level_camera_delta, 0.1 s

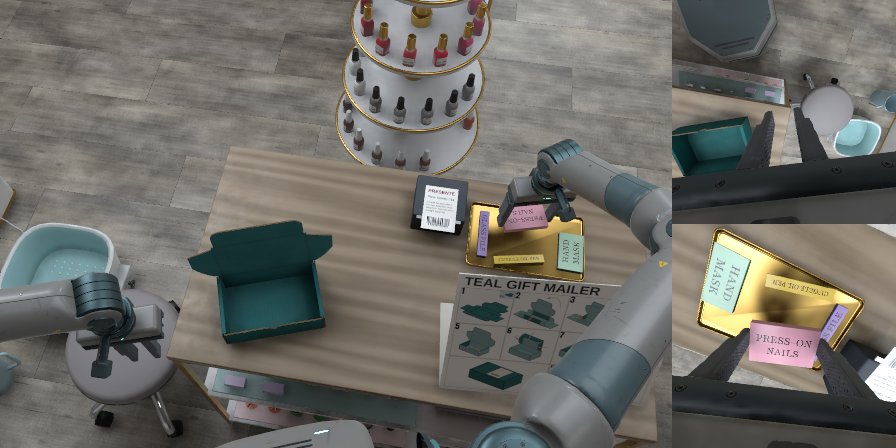R 411 1255 675, 0 100 7, -100 0 -10, 98. L -365 1123 330, 0 100 0, -99 0 -15, 30. Base. Camera 1339, -1 88 47, 100 1 0

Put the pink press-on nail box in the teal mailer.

R497487501500500500493 L500500500 B500500500
